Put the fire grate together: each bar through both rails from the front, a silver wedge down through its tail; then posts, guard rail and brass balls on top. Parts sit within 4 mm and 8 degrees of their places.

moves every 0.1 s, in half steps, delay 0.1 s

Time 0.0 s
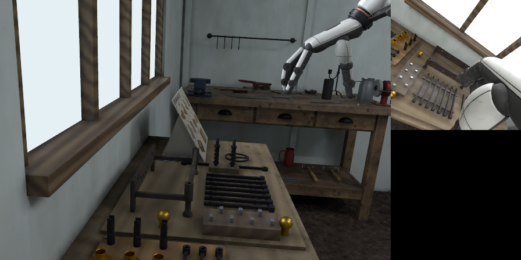C514 R586527486501600500402501517136t521485675i530648677m506649678r482650673l460647646e711455440

hold
B504500500
B514501500
R498500500 B527502500
B540503500
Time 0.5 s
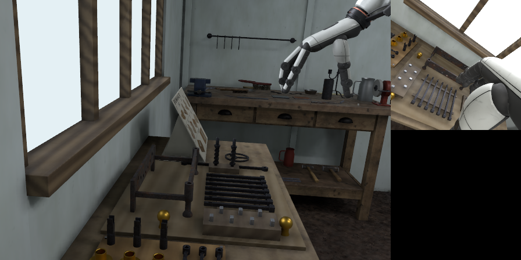C514 R583527487500600500402500517136t521484675i530648677m506649678r482650673l460647646e709456440

B550504501
B556504501
B561505500
B561505500
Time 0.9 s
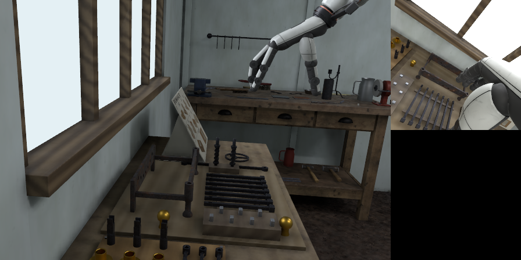C514 R559527489500600500401500517136t521484675i530648677m506649678r482650673l460647646e688456442

B559504501
B554504501
B545503500
B535502500
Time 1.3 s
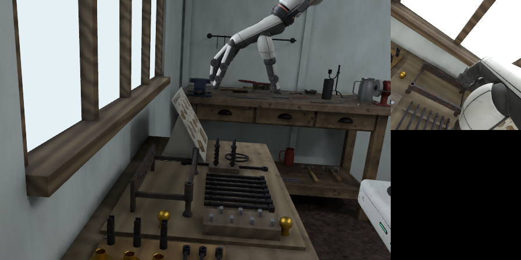C514 R534527491501600500401501517136t521484675i530648677m506649678r482650673l460647646e662455445

B522501500
B509501500
hold
hold
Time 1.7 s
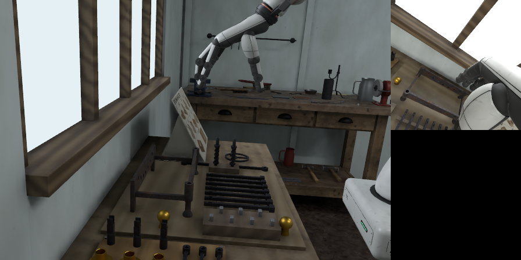C514 R526527492501600500401501517136t521484675i530648677m506649678r482650673l460647646e652455446

hold
hold
hold
hold
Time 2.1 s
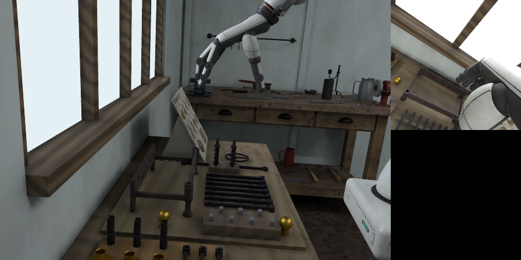C514 R526527492501600500401501517136t521484675i530648677m506649678r482650673l460647646e652455446

hold
Rr500498500
Ri502500500m501500500r500472500l501489505
Ri503500500m502500500r501427480l505450508
Ri503500500m503500500r503415438l510415480
Rr503446427l509426438
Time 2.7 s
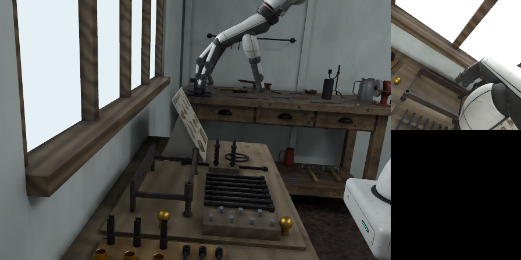C514 R526527492501600500401501517136t521485675i532648677m507649678r482611670l462627654e652455446

Rr502483453l506467436
Rr501499486l501496466
Rr501500497l500503491
R502502502500502500500t500502501i500494501m500497500r500501494l500501496
